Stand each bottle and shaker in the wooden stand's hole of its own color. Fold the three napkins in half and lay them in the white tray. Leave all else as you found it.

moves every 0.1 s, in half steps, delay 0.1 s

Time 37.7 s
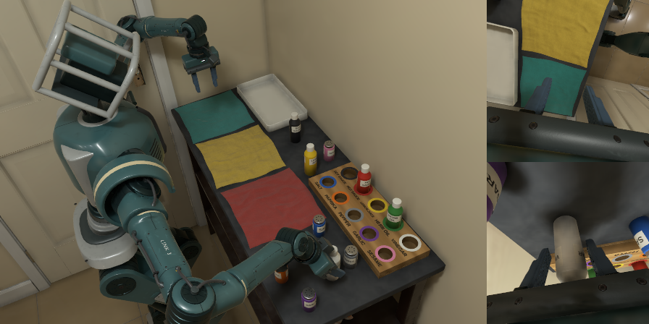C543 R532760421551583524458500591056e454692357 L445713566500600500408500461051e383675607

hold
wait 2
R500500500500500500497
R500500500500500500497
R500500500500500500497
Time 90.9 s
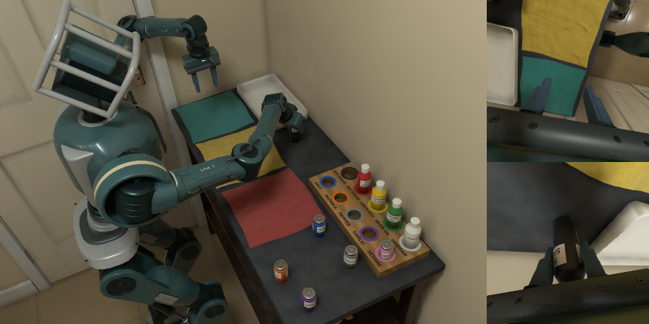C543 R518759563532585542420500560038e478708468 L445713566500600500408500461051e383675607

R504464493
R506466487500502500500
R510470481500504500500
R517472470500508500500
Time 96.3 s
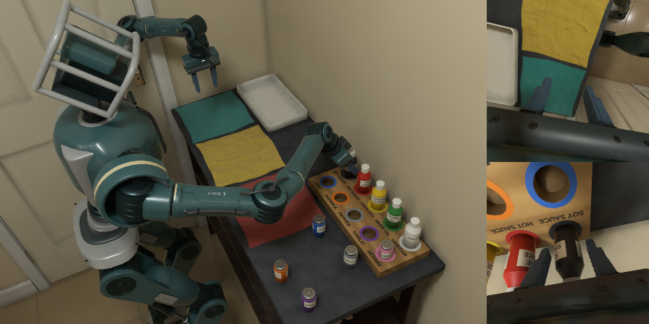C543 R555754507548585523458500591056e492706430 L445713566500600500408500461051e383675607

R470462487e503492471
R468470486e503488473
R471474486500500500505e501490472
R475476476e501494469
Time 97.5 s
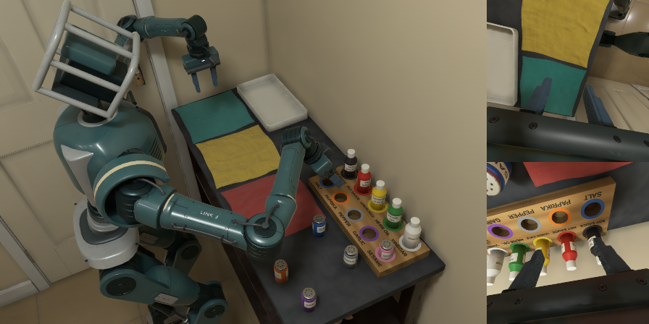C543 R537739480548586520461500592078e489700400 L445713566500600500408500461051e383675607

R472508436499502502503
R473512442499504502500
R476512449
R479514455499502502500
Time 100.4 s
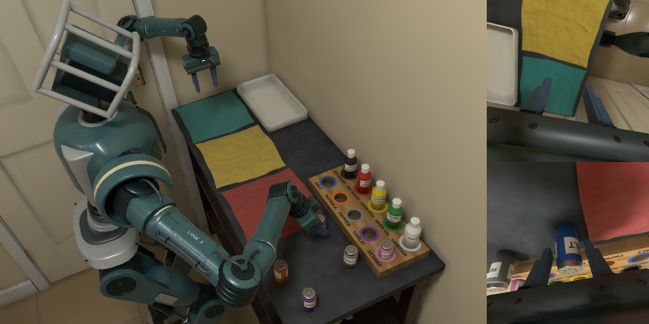C543 R526764456546587518464500593045e475705377 L445713566500600500408500461051e383675607

R500500500500500500495
hold
R500500500500500500495
hold
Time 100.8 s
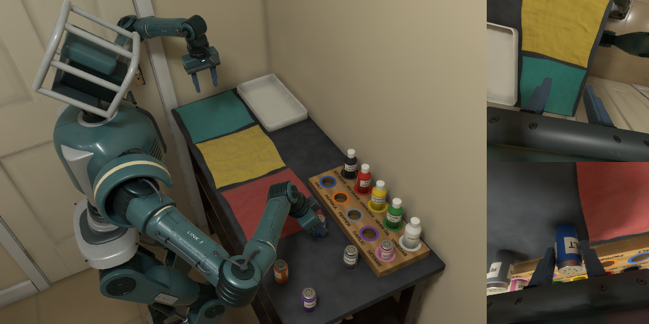C543 R526764456546587518464500593036e475705377 L445713566500600500408500461051e383675607

R500500500498500499495
hold
R500500500500500500500
hold
hold
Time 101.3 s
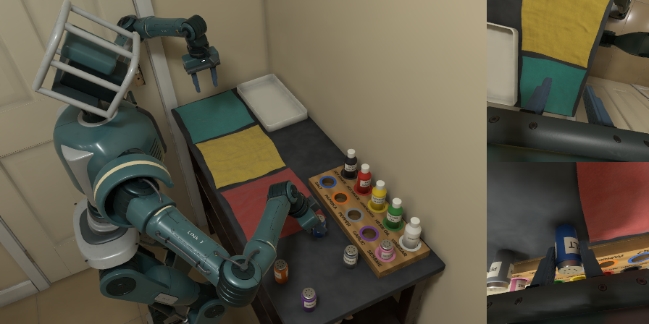C543 R526764456547587518464500593035e475705377 L445713566500600500408500461051e383675607

hold
R500490500
R500480500
R501470503
R499464504
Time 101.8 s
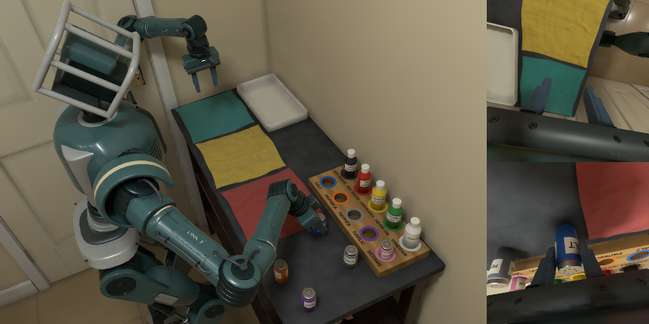C543 R526762456547587518464500593035e475704377 L445713566500600500408500461051e383675607

R501466506
R502470511
R505472522
R509470534500498500500
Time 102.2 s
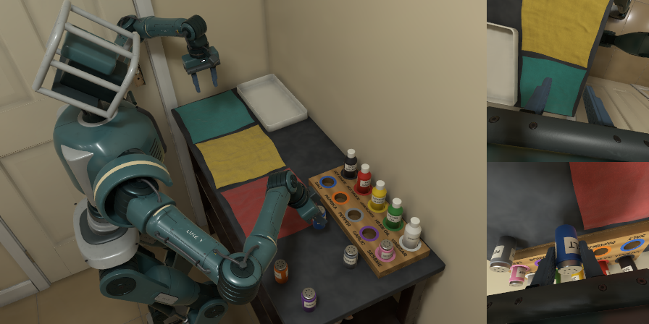C543 R526755457547587518464500593035e476702377 L445713566500600500408500461051e383675607

R511472545
R514476555500498500500
R513484556500496500500
R514490555
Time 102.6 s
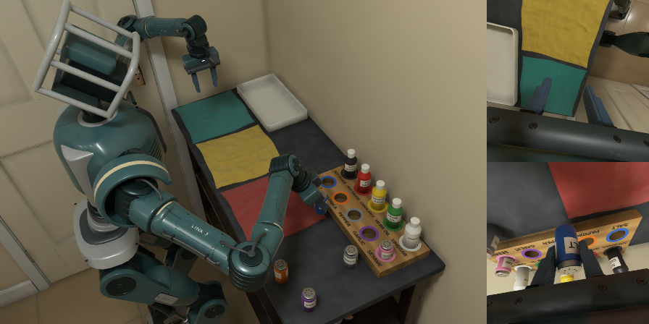C543 R529748467546587518463500593035e481702385 L445713566500600500408500461051e383675607

R517496559
R518502564501498498500
R516504563
R517504559500498500500
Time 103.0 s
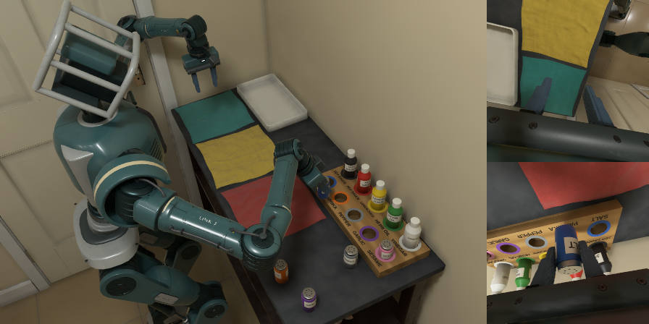C543 R532747480546587519461500592035e487704398 L445713566500600500408500461051e383675607

R515502553
R514504548500498500500
R513504539
R509506534
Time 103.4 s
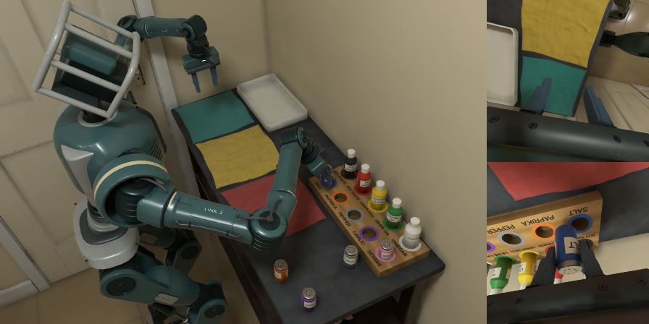C543 R536748492546587520460500592035e490705409 L445713566500600500408500461051e383675607

R507506526
R506508520
R505514515
R502520511
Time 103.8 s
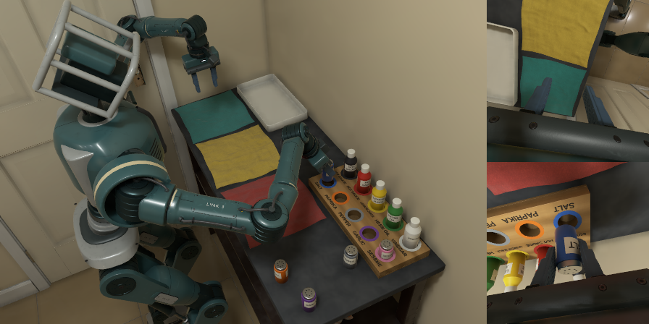C543 R538749499546587520460500592035e491706416 L445713566500600500408500461051e383675607

R503518507
R502512504
hold
hold
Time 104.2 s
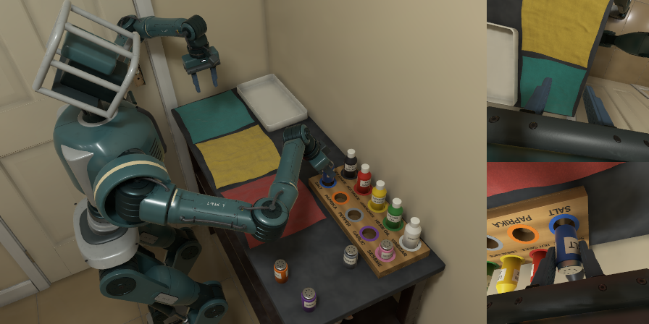C543 R538753500546587520460500591035e491707418 L445713566500600500408500461051e383675607

hold
R498504499
R499506497
R501508498
R501510498
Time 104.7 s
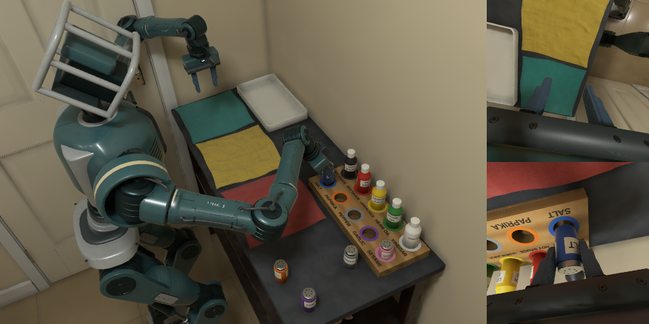C543 R538754500546587520460500591035e491708418 L445713566500600500408500461051e383675607

R500512500
R500514500
R500514500
R500514500
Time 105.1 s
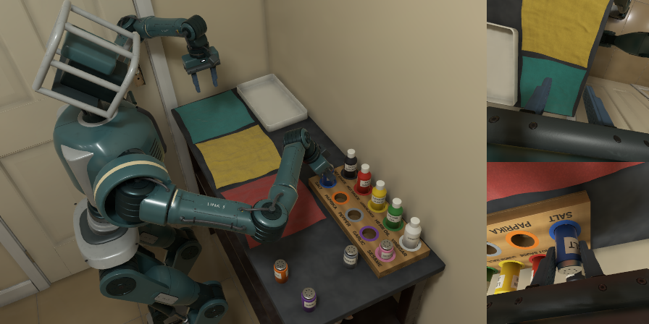C543 R538757500546587520460500592035e491709418 L445713566500600500408500461051e383675607

R500516500
R498516499
R498514499
R500512500
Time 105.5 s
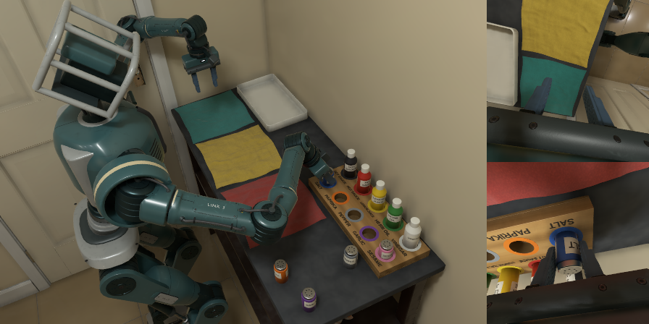C543 R539760500546587520460500592035e490710418 L445713566500600500408500461051e383675607

hold
hold
hold
R500502500500500500521
hold
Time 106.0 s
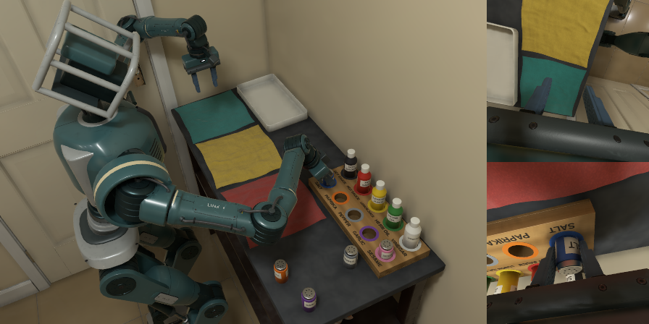C543 R539762500546587520460500592035e490711418 L445713566500600500408500461051e383675607

hold
hold
hold
hold
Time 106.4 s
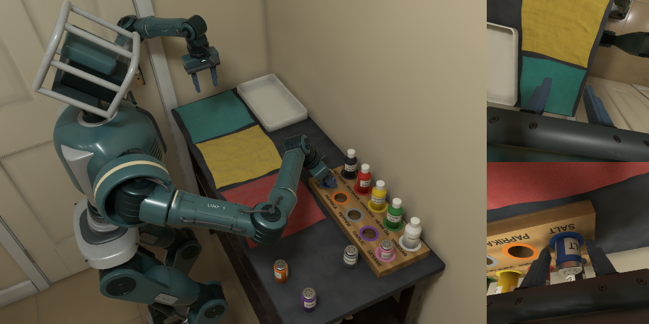C543 R539762500546587520460500592056e490711418 L445713566500600500408500461051e383675607

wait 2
R496490499
R492480497
R487470494
R483464493
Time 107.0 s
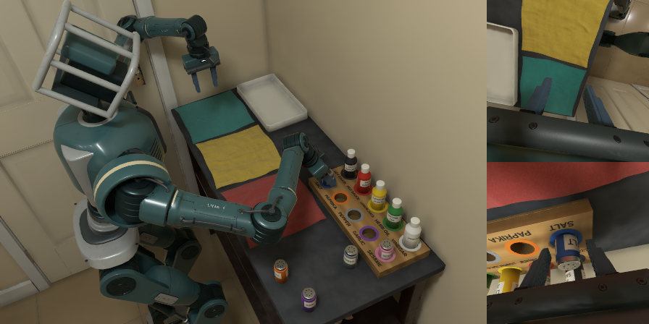C543 R537759500546587520460500591056e490710417 L445713566500600500408500461051e383675607

R483462493
R483464493
R486470493
R488476490500500500503
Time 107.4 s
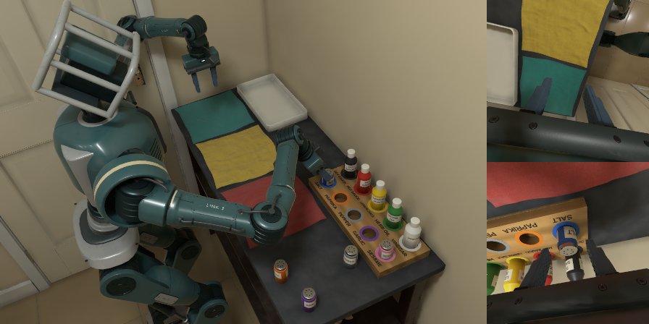C543 R533751498546586520460500591056e491707414 L445713566500600500408500461051e383675607

R492480483
R499480473500500500508
R505480460500502500500
R508482448500504500508
